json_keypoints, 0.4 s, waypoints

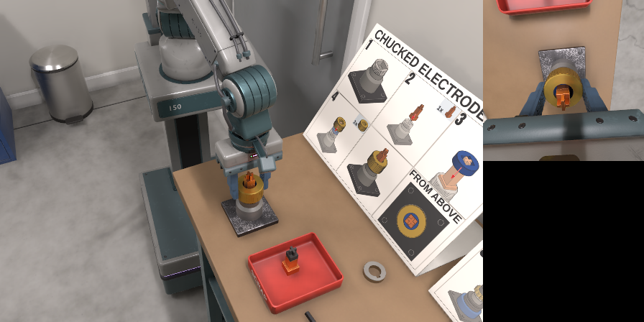R 600 -1 83, 1 1 -100, 9 -100 -1, 52. Base. Camera 1122 -184 712, -67 22 -71, 31 95 -1
{"arm": {"points": [599.2, -1.6, 202.8, 596.8, 34.9, 83.1, 603.0, -36.6, 82.7]}, "base": [0.0, 0.0, 0.000]}

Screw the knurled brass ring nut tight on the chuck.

{"arm": {"points": [599.4, -1.5, 202.8, 611.4, 25.2, 83.0, 588.3, -27.1, 82.6]}}
